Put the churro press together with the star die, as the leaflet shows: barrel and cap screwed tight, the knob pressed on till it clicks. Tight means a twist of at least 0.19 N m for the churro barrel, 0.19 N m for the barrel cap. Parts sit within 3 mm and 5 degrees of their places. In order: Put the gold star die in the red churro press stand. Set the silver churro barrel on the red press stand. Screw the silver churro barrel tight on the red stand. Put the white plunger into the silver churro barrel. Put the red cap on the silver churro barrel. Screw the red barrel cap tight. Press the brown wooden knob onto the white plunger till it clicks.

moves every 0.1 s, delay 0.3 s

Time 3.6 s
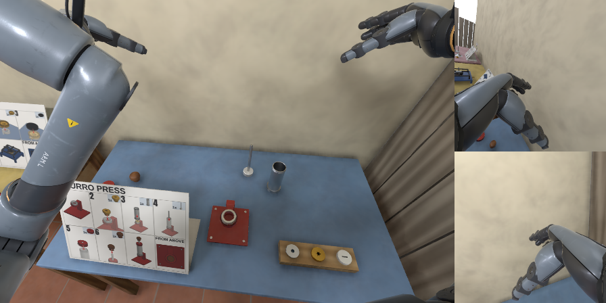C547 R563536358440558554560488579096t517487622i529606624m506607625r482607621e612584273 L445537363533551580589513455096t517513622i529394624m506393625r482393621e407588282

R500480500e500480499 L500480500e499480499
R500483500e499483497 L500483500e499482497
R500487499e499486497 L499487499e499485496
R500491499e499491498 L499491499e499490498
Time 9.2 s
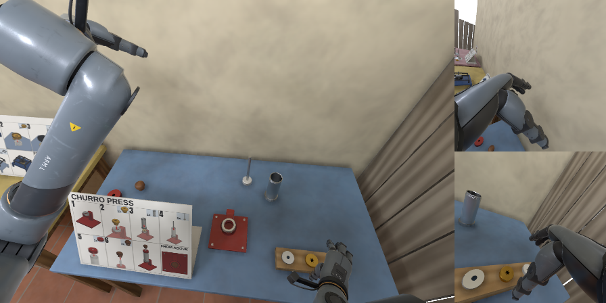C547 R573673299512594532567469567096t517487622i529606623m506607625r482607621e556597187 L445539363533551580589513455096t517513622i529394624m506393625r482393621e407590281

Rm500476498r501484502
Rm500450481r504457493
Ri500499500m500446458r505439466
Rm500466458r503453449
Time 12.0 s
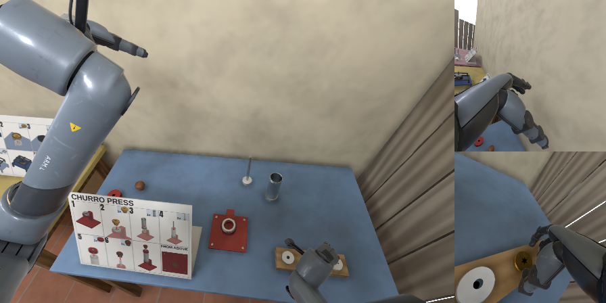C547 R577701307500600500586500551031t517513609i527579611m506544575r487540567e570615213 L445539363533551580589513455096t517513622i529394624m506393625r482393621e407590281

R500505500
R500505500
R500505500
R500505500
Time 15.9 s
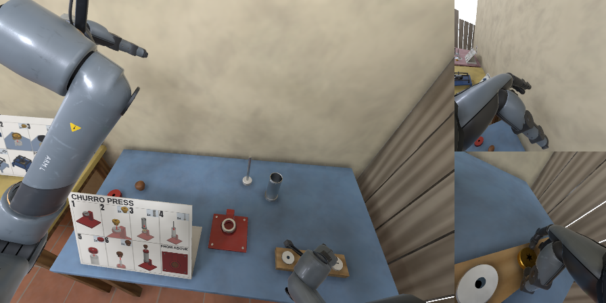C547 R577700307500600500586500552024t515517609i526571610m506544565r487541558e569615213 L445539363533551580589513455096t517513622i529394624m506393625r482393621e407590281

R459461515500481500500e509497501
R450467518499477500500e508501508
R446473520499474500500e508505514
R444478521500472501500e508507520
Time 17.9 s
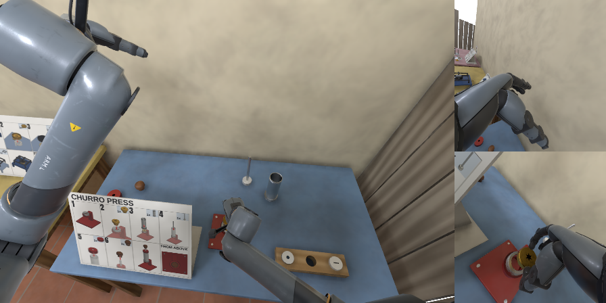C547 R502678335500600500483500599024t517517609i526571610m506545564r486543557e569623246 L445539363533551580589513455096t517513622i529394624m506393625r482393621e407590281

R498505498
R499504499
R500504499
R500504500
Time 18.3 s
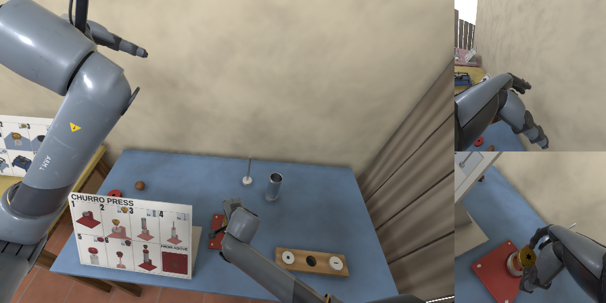C547 R502680334500600500483500599024t517517609i526571610m506545564r486543557e568623246 L445539363533551580589513455096t517513622i529394624m506393625r482393621e407590281

R500505500
R500505500
R500504500
R500504499
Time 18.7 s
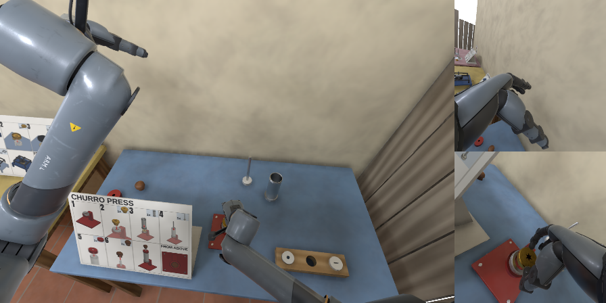C547 R502682334500600500483500599024t517517609i526571610m506545564r486543557e568623246 L445539363533551580589513455096t517513622i529394624m506393625r482393621e407590281

R500505499
R500505500
R500504500e502499503
R500504500
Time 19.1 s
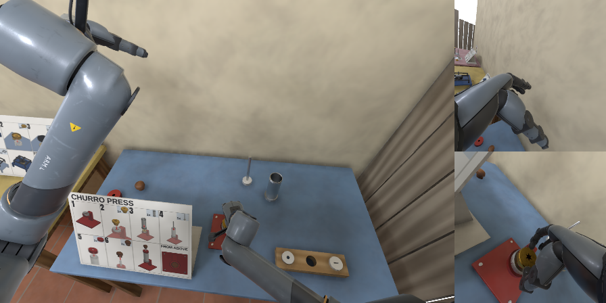C547 R502684334500600500483500599024t517517609i526571610m506545564r486543557e568623246 L445539363533551580589513455096t517513622i529394624m506393625r482393621e407590281

R501505500
R500499500
hold
hold
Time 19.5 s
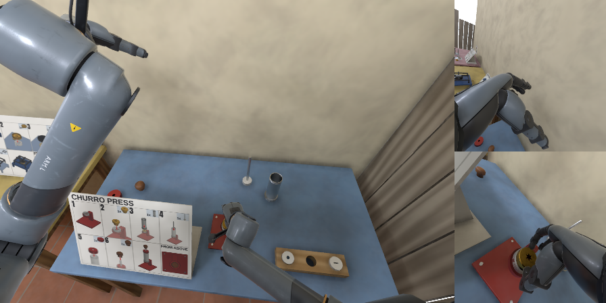C546 R501685335500600501483499599025t517517609i526571609m506545564r486543557e568623247 L445539363533550580589513455096t517513622i529394624m506393625r482393621e407590281

R500500500
hold
hold
R501499499500499500500t502514497i499485493
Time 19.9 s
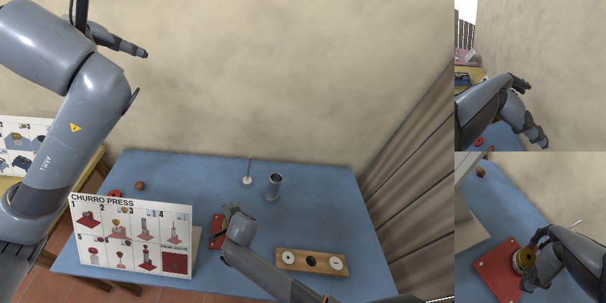C547 R501685334500600500483500599024t517517609i526571610m506545564r486543557e568623246 L445539363533551580589513455096t517513622i529394624m506393625r482393621e407590281

R501500500t501505499i500494498
R500500500500498500500t500499500i500501500
hold
R500500500500498500500t500498500i500502500
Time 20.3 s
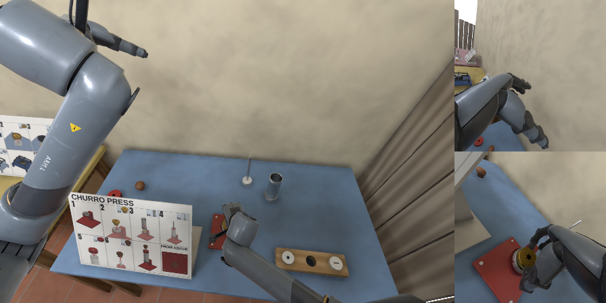C547 R502685334500600500482500598024t517517609i526571610m506545564r486543557e568623246 L445539363533551580589513455096t517513622i529394624m506393625r482393621e407590281

R500499500t500497500i500503500
R500488500t500494503i501507500m500500501r500500501
R502475501501500501500i501508502m500499505r500499505
R510464507507500504500t500499501i500505502m500500506r500499505
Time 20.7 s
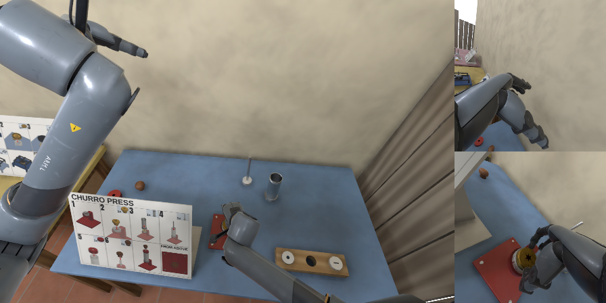C547 R501685335500600500480500598028t517515609i526573610m506545564r486543557e569623247 L445539363533551580589513455096t517513622i529394624m506393625r482393621e407590281

R520459515513500507500t500501499m500500506r500499505
R530464523519500508500m500500506r500499505
R537471530523500508500t500501499r500499504
R540478535518500504500m500499503r500499503e522491496
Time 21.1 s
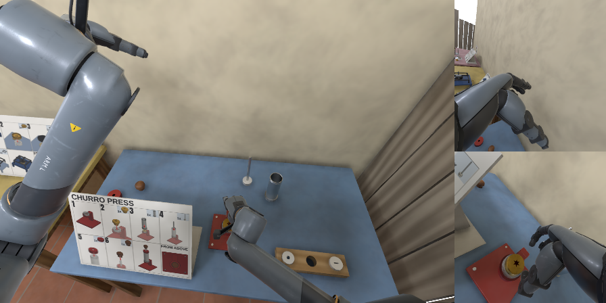C547 R506671338495599510480489597035t517511611i527580612m506545570r487542562e575621243 L445539363533550580589513455096t517513622i529394624m506393625r482393621e407590281

R541483538510501499500e522491513
R543487542505501497500
R544491543501501496500
R543495543491501494500
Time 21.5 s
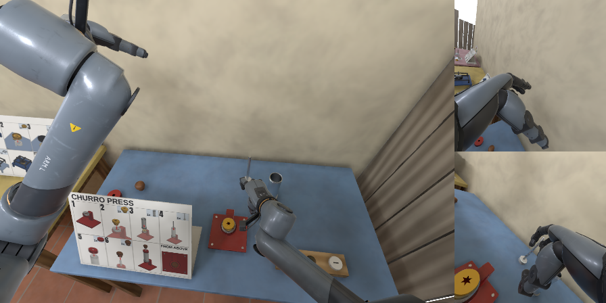C546 R522660353490594534482465592033t517512610i527580612m506544574r487540566e584617242 L445539363533550580589513455096t517513622i529394624m506393625r482393621e407590281

R541499542481501494500
R538506540477501495500
R533515534478501497500
R521519521485501499500
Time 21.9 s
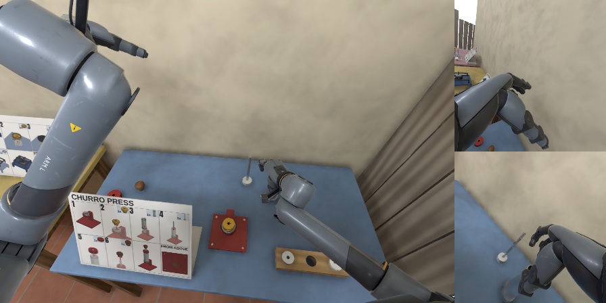C546 R541658371497597522480478595033t517512610i527580612m506544574r487540567e596608262 L445539363533550580589513455096t517513622i529394624m506393625r482393621e407590281

R508519508
R501513500498500500500
hold
hold
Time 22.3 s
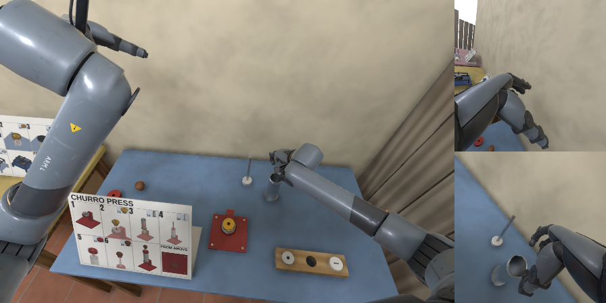C547 R550666379500600500481500598033t517512610i527580612m506544574r487540567e596602276 L445539363533551580589513455096t517513622i529394624m506393625r482393621e407590280

R500501499
hold
hold
Rt500500501i500501502m500500501
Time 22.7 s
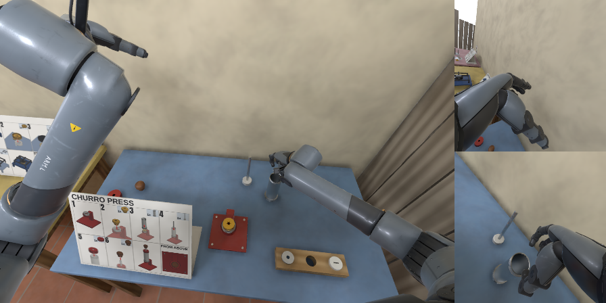C546 R550667380500600500481500598033t517512610i527580612m506544574r487540567e596602277 L445539363533550580589513455096t517513622i529394624m506393625r482393621e407590281

Rt500496507i500507508m500501512
Rt500487512i501516512m500510532
Rt500479510i502521509m500539545
Rt500481505i501516503m500560535
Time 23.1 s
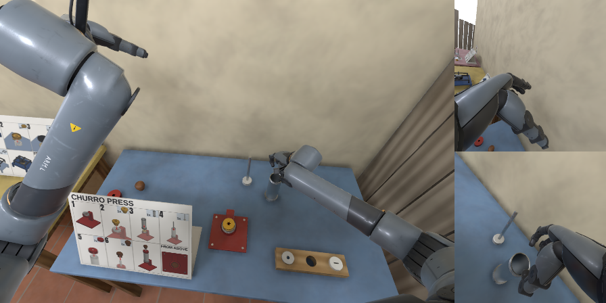C547 R550667380500600500481500598038t517510615i527586618m506543583r487540567e596602277 L445539363533551580589513455096t517513622i529394624m506393625r482393621e407590281

Rm500544516
Rt500496499i500502499m500525501
Rt500498499m500511499
hold
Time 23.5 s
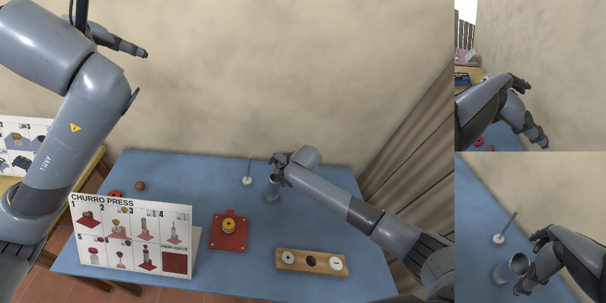C547 R550667379500600500481500598095t517489622i529605624m506596625r487540567e596602277 L445539363533551580589513455096t517513622i529394624m506393625r482393621e407590281

hold
hold
hold
hold
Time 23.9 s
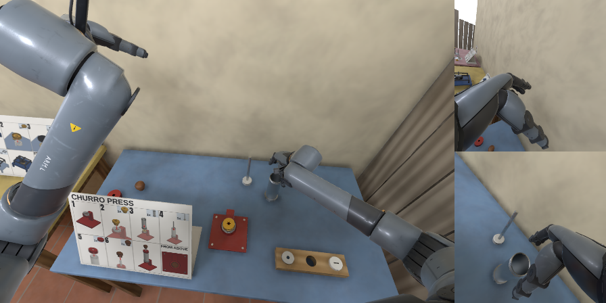C547 R550667379500600500481500598096t517487622i529602625m506607624r487540567e596602277 L445539363533551580589513455096t517513622i529394624m506393625r482393621e407590281

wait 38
R498507500t500509502i500499500m500497500
R496514500t500515502i499494500m500492500
R497518499t500516501i499490499m500487500
R498518499t500506500i499492499m500487500
R499517499t500502500m500494500
R500514500t500510500i500498500m500496500r500500499
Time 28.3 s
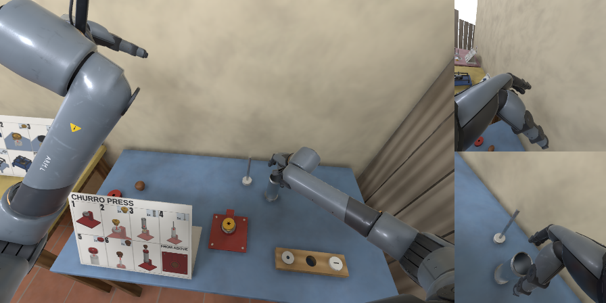C547 R549671380500600500481500598084t517498623i528597626m506601624r487540567e593604277 L445539363533551580589513455096t517513622i529394624m506393625r482393621e407590281

R500508500t500503500i500498500r500500501
R499503500t500505500i500498500m500497500r500499500
R500500500t500497500i500498500m500497500r500500501
Rt500498500
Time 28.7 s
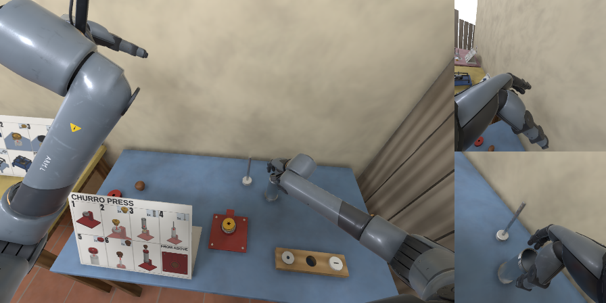C547 R549678379500600499481500598067t517507623i528590625m506591624r487540566e591606277 L445539363533551580589513455096t517513622i529394624m506393625r482393621e407590281

hold
hold
Rt500505500i500495500m500495500
hold
Rt500505500i500495500m500495500
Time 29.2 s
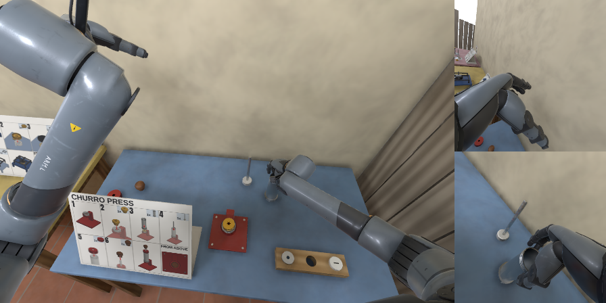C547 R549678379500600500481500598065t517506623i527588625m506588624r487540567e591606277 L445539363533551580589513455096t517513622i529394624m506393625r482393621e407590281

Rt500499500i500495500m500495500
Rt500499500i500495500m500495500
Ri500495500m500495500
Ri500495500m500495500
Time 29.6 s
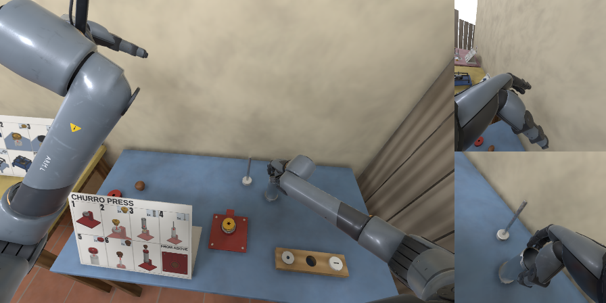C547 R549678379500600500481500598056t517510623i527582625m506582624r487540567e591606277 L445539363533551580589513455096t517513622i529394624m506393625r482393621e407590281

Ri500495500m500495500
Ri500495500m500495500
Ri500495500m500495500
Ri500495500m500498500
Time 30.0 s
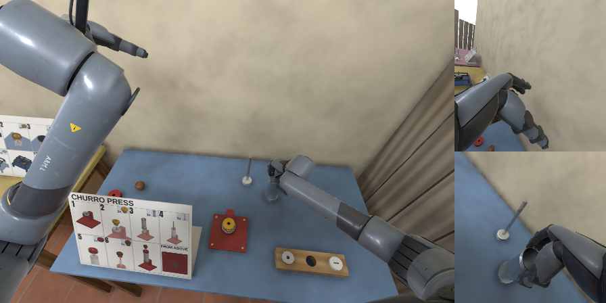C547 R549678379500600500481500598050t517509623i526576625m506575624r487540567e591606277 L445539363533551580589513455096t517513622i529394624m506393625r482393621e407590281

Rt500503500i500499500
Rt501514499i500496499m500496498r500500498
Rt502525497i499491498m500491497r500500497
Rt502531494i499486496m500486495r500500497
